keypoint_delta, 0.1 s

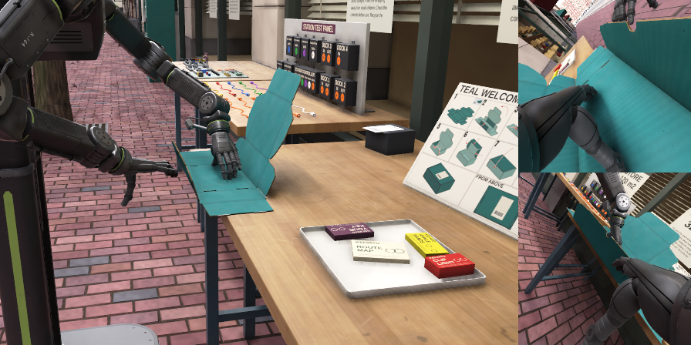R -259 421 1223, 22 95 21, 63 -30 71, 81, tips 13 -31 89, 17 110 90, 3 111 91, -10 111 88, -26 105 70. L -104 438 1433, 1 100 -2, -32 2 95, 81, tips 13 31 89, 17 -111 90, 3 -110 91, -10 -111 88, -26 -105 69. Base. Camera 1236, 0 29 96, 100 -1 0

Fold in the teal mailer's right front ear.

R525490464477493463460526487t500500500i500500500m499500500r500500500l500501500 L500508499497499504497502504t500497503i500501500m499505504r500500500l500500500 B500500500
